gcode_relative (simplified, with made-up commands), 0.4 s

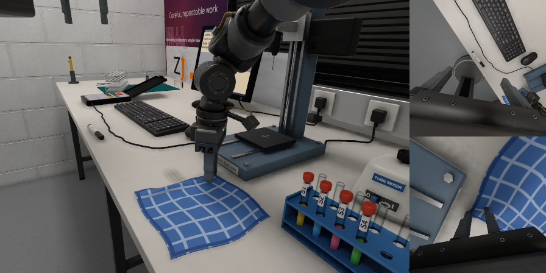R 230 -472 13, 1 0 -100, -100 2 -1, 30. L 455 -38 346, 0 0 -100, 0 -100 0, 110. Camera -274 -563 295, 92 19 -35, 22 -98 2

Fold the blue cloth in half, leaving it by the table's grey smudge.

T1 G91 G1 X-0.4 Y0.7 Z-2.2 A-0.1 B0.0 C-0.5 S19.5
